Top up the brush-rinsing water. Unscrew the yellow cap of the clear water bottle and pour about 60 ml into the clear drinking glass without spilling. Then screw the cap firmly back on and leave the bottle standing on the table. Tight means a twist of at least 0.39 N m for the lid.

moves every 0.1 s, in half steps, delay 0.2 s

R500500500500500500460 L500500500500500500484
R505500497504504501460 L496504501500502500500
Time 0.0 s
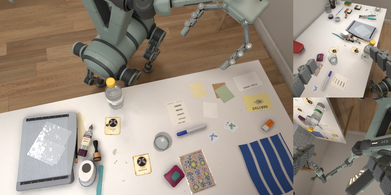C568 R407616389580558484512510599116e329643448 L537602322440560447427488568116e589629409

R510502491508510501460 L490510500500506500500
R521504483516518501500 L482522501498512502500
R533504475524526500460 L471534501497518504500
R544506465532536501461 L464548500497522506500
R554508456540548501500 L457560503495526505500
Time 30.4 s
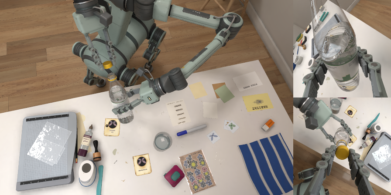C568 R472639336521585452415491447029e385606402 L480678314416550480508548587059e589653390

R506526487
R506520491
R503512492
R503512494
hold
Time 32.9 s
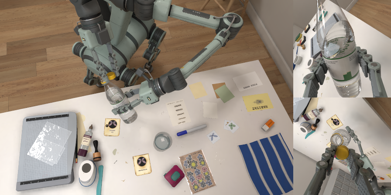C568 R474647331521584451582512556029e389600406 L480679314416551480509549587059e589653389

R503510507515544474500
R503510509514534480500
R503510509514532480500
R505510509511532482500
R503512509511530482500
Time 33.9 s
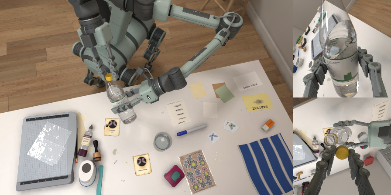C568 R474647330521584449589462475029e391595409 L480679315416551480511552585060e589653390

R507512509513524486500
R507514509514530480500
R506514511514538476500 L501490492512492502504
R506514511514534480500
R506514511511526484500
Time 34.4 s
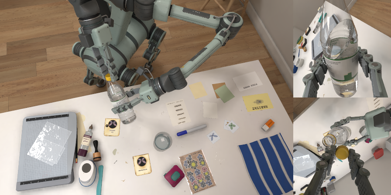C568 R474647330521584450574453452029e392593410 L480679315416550480511553584061e589653390

R506514511510520488500
R503510509508516491500
R501508506505510495500 L501492496510496504500
hold
L501492494
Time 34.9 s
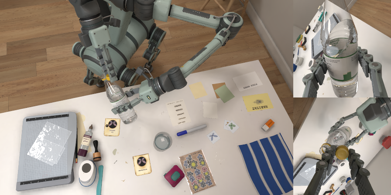C568 R474647330521584450553447433029e393592412 L480679315416551479510551585061e589653390

hold
R503508507505504497500
R503508507511526486500
R503508507515544474500e512484510
R503508509512534480500 Le501504496
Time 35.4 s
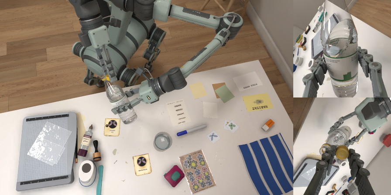C568 R474647330521584450550447432029e393592412 L480679315416551480510551586061e589653390

hold
hold
hold
R505510509508518489500
R505510509514532480500
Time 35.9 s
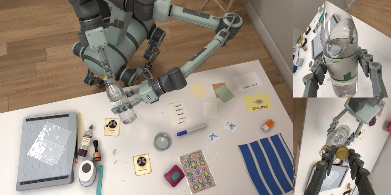C568 R474647330521584450527446421029e395590414 L480679315416550480510552585061e589654390

R504512511511522486500
R504512511507508495500
hold
hold
R504512511508518489500
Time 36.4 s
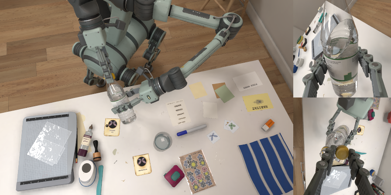C568 R474647330521584450509447416029e396588415 L480679315416550480511552585061e589654390

R504512511512534480500
R506510511511524486500
R506512511509508493500
R506512511507502497500
hold
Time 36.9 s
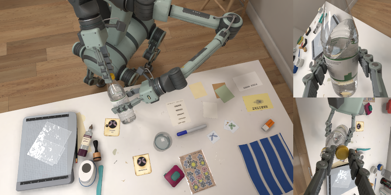C568 R474647330521584449491450414029e397587416 L480679315416550480511553584061e589654390

hold
R506512511510522488500
R506512511514540476500
R508512512511528482500
hold
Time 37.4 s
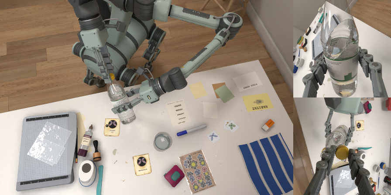C568 R474647330521584450482453414029e397587417 L480679315415550480511553584061e589654390

hold
R503506507506500499500
R498496502
R487478492 L500498498506498501504
R487472494 L502500500500500500500
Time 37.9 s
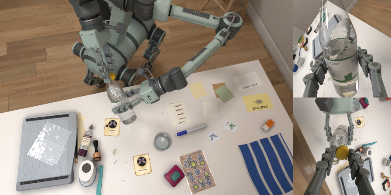C568 R474648330521584451468459415029e398586417 L480678314416550479508550586060e589654390

R488468502
R490470512 L500498502
R496474522
R501480529
R506490527
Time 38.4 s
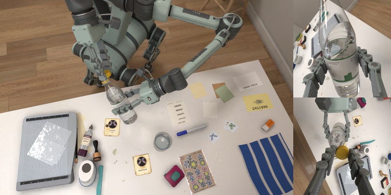C568 R471641330521585452468459415029e396585418 L480678314416550480508548588060e589653389

R508500524
R506504515
hold
hold
hold
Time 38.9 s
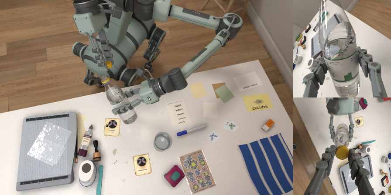C568 R472639336521585451467459415029e395583423 L480678314416550480508548587059e589653389

R502500500494478513500 L502498500500500502500
R502500500487452526500 L502498500499502504500
R500500500483430540500 L500496500501502504500
R498500500480414549500 L500496502503504507500
R500500500477406553500 L500496502503504509500
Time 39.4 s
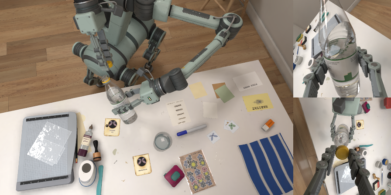C568 R472639336521585451487453413029e394584421 L480678314415549480507548587059e589654390

R500500500475406553500 L500496502503504509500
R500498500475406555500 L500496502503506509500
R500498502475406555500 L502496502502506511500
R500500500477404555500 L502496502502504511500
R500500500477404555500 L500496500503504509500
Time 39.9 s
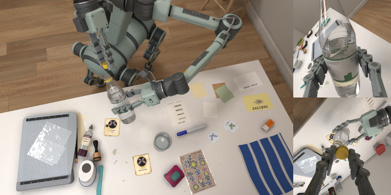C568 R472638336521585451576455454029e389591414 L480677315411543485508546588059e589655389

R500500500477406553500e492516485 L500496500503504509500
R500500500477406555500 L502496502503504509500
R500500502477404555500
R500502502477404553500 L500498502500502502500
R500500500475404553500
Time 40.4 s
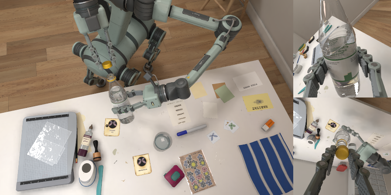C568 R472638336521585451590503544029e387596409 L480677315407534490507544589059e589656389

R500500500475404555500 L500498500
R500500500477406555500
R500500500477406555500
R502500500477404555500
R502500502475404555500e499508494
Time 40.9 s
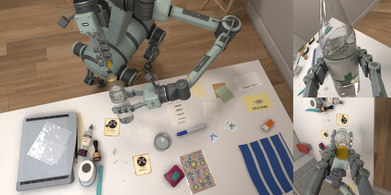C568 R472639336521585452509548587029e385602405 L480677315406534491507545589059e589656389

R500500502475406555500
R498498500477406555500
R500500500477404555500
R502500500477404555500
R500500500477406555500
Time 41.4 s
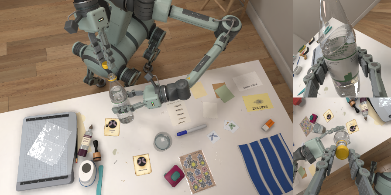C568 R472638336521585451419543539029e385605403 L480677315406534491507544589059e589656389

R500500500477410551500
R500500502481430539500
R500498500487454526500
R500498500494476513500
hold
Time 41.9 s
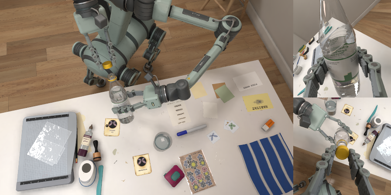C568 R472639336521585451410498457029e384608401 L480677315406534491507544589059e589656389

hold
hold
R502506498
R503512494
R506520489
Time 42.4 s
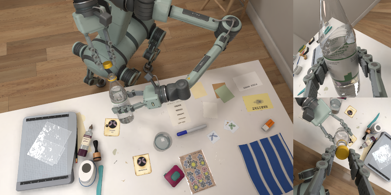C568 R472638336522585451415492448029e384609401 L480677315406534491507544589059e589656389

R506524487
R506520489
R505514493
R503506496
hold
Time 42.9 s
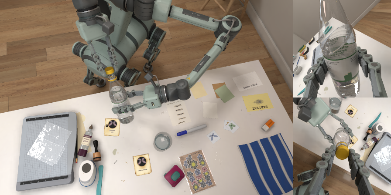C568 R474644334522585451415492448029e386611399 L480677315406534491507544589059e589656389

hold
hold
R500502500
R500504498
R501506496
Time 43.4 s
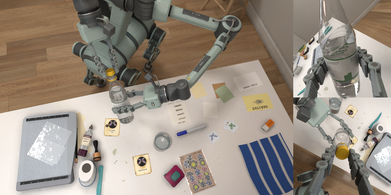C568 R474644333522585451415492448029e386612399 L480677315406534491507544589059e589656389

R501506496
R500506498
R500506498
R502506498
R502504498
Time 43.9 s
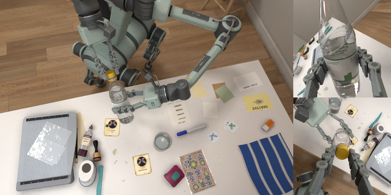C568 R474646332522585451415492448029e386612398 L480677315406534491507544589059e589656389

R501504496
R501504496
R500502498500500502500
hold
hold
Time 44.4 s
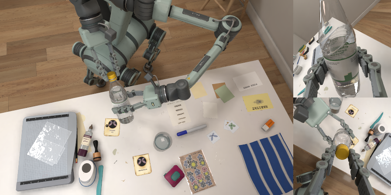C568 R475647331522585452415492448029e386613397 L480677315406534491507544589059e588656388

L500498502500500500500
R498502500500504498500
R498502500504524488500
R500502498510548475500 L502496500
R500502498517568462500
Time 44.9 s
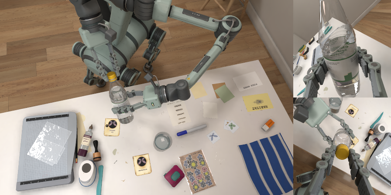C568 R475647331522585452415493448029e386613397 L480677315406534491507544589059e588656388

R501502496520584453500e503488507
R498502498523592449500
R498502498523592449500
R498502498523592449500
R498502498523594449500
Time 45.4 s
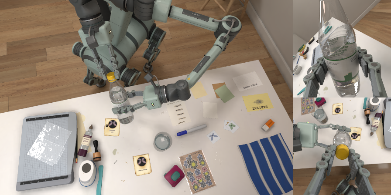C568 R475648331522585452406531512029e387611398 L480677315406534491507544589059e588656388

R498502498523594449500
R498502498523592449500
R496502497523592449500
R498502498523592449500
R498504498523594449500
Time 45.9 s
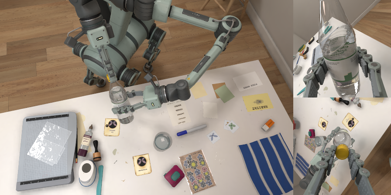C568 R475648331522585452473553580029e387610399 L480677315406534491507544589059e588656388

R498504500523594449500
R498504500523592449500
R498502500523592449500e505482509
R498504498523592449500
R498504500522588451500
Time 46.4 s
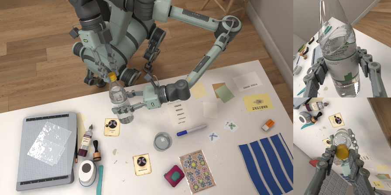C568 R475648331522585452566523571029e387607401 L480677315406534491508544589059e588656388

R498504500516566464500
R500502500510544477500
R500502500509534483500
R500504500507532485500
R500504500507532485500
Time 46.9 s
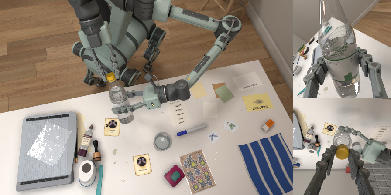C568 R474648331522585452597482513029e387604403 L480677315406534491508545589059e588656388

R500504500509534483500
R500504500513550474500
R500504500516566464500
R500504500516564466500
R500504500513550474500
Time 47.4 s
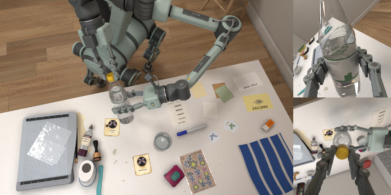C568 R474648331522585452590463477029e388603404 L480677315406534491508545589059e588656388

R500504500507532485500
R500504500503518492500
R500504500503512494500
R500504498503512496500
R500504498503512496500
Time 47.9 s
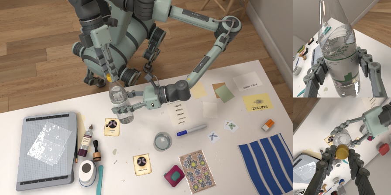C568 R475648331522585452565450442029e388601405 L480677315406534492509545589059e588656388

R500504500503510496500
R500504500501510496500
R500504500501510496500
R500504498503510496500
hold
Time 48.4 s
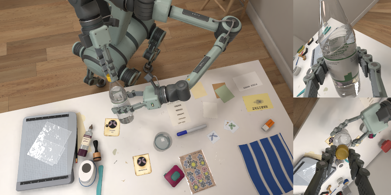C568 R474648331522585452558449437029e389600405 L480677315406534493509545589059e588656388

R500504500501508496500
R500504500501510496500
hold
hold
R500504498500504500516
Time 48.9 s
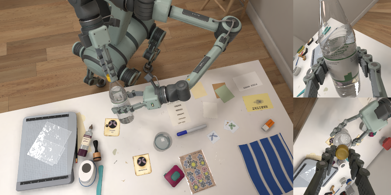C568 R474648331522585452554448434029e389600405 L480677315406534493510545589059e588656388

hold
hold
hold
hold
R502498502500502500500
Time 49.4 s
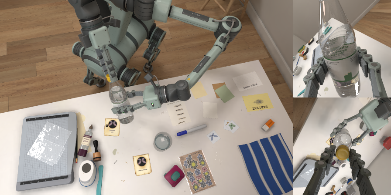C568 R474649331522585452553448433037e389600405 L480677315406534491508545589059e588656388

R500498502500502500524
R497490506
R494482511
R490470525 L500498502502500500500
R485460540 L500496502504500503500
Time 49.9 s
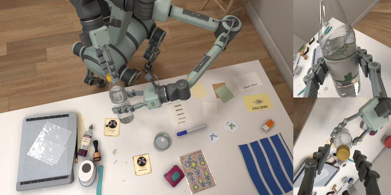C568 R474648331521585451552448432062e389599406 L480677315406533491507544589059e589656389

R476452557 L500494502510500504500
R471452566 L499494504515500507500
R470460568 L497494506521500510500
R474470560e466480543 L497496506526500513500
R480478545 L499500508530500513500e497506493
